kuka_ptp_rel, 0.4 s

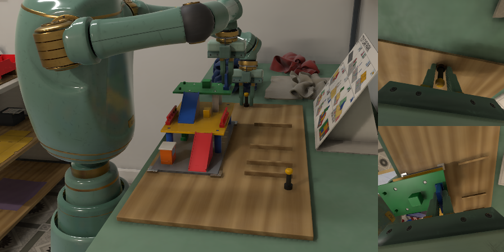R joints 107 -4 -93 81 -116 106 -35, 445 94 978, 0 0 -100, 100 -8 0, 9. L joints 88 58 -96 92 117 -82 -41, 502 317 828, -2 -19 -98, 99 -11 0, 25. Torso joints 279. Base. Camera 523 -1142 1338, -15 91 -38, 99 15 -4

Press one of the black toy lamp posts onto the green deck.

R: PTP_REL {A1 0.59, A2 0.04, A3 0.23, A4 -0.17, A5 0.35, A6 0.43, A7 -0.40}
R: GRIP(40.2)
L: PTP_REL {A1 0.61, A2 0.19, A3 0.10, A4 0.42, A5 0.51, A6 -0.74, A7 0.53}
L: GRIP(0.0)
